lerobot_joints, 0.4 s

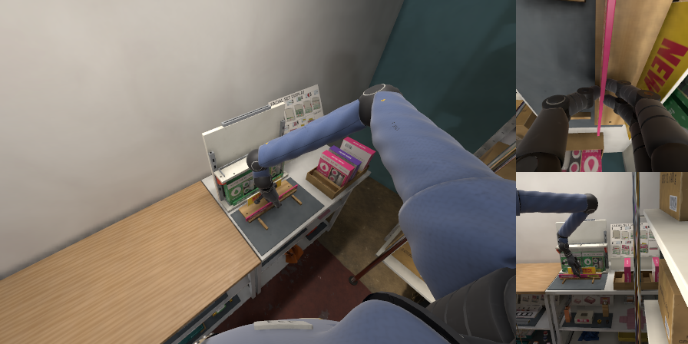R joints 86 28 -123 104 -70 -28 142, 708 -222 899, 21 -28 -94, 90 44 7, 1, tips 0 -12 176, 15 11 178, -15 12 178. Torso joints 928. Base. Camera 137 -22 1744, 68 -14 -72, -20 -98 0
{"j1.pos": 85.7, "j2.pos": 28.4, "j3.pos": -122.5, "j4.pos": 103.7, "j5.pos": -70.4, "j6.pos": -27.6, "j7.pos": 142.4, "grip.pos": 1, "thumb_x.pos": 0.0, "thumb_y.pos": -12.3, "thumb_z.pos": 176.4, "index_x.pos": 15.2, "index_y.pos": 11.2, "index_z.pos": 178.2, "middle_x.pos": -15.2, "middle_y.pos": 11.8, "middle_z.pos": 178.0, "t1.pos": 927.8, "forward.pos": 0.0, "left.pos": 0.0, "turn_left.pos": 0.0}

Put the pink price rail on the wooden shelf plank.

{"j1.pos": 88.0, "j2.pos": 28.6, "j3.pos": -122.7, "j4.pos": 105.7, "j5.pos": -71.5, "j6.pos": -26.2, "j7.pos": 143.8, "grip.pos": 0, "thumb_x.pos": 0.0, "thumb_y.pos": 4.0, "thumb_z.pos": 169.1, "index_x.pos": 15.2, "index_y.pos": -1.9, "index_z.pos": 172.1, "middle_x.pos": -15.2, "middle_y.pos": -1.4, "middle_z.pos": 172.7, "t1.pos": 927.0, "forward.pos": 0.0, "left.pos": 0.0, "turn_left.pos": 0.0}
